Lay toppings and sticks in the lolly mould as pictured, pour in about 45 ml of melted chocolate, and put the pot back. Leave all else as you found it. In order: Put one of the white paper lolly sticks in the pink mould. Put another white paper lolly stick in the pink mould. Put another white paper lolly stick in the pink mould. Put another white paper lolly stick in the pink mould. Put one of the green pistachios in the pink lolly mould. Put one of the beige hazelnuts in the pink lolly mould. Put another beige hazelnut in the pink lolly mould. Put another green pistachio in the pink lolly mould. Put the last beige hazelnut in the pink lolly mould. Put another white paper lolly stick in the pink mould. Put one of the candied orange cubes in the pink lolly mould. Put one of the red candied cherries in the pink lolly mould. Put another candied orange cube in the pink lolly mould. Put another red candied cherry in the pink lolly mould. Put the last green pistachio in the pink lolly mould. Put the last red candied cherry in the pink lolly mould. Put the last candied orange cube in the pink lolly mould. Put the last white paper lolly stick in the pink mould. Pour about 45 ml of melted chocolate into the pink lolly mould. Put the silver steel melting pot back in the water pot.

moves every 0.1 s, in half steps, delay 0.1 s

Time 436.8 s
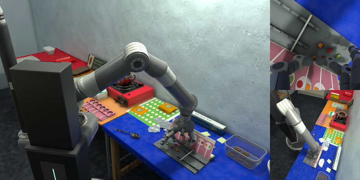C527 R567717510497600501406496533005t500484657i530600674m500512660r470600674e503579484

Ri500499500m500491495r500498501
hold
R498498501
R487492510i500498501r500499500
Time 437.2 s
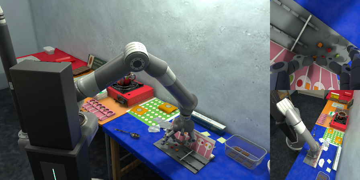C527 R566717510496600501406496533005t500484658i530598675m500512660r470598675e503578484

R473482524500502500500
R455472541i500497501r500499500
R440466555500502500500r500498501
R429466564500502500500
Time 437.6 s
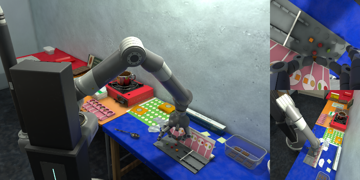C527 R559712516497600502406496534005t500484658i530595676m500512660r470597676e499573486

R425470566498504501500
R423480567499504503500
R421486568501506502500
R421492568501506502500
